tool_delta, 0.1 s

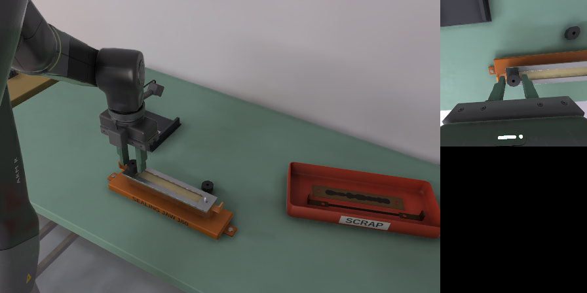R -152 587 635, 0 100 0, 88 0 -47, 35. Camera 666, 4 64 77, 100 -6 0

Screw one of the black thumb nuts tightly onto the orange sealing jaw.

R500500500500500500481
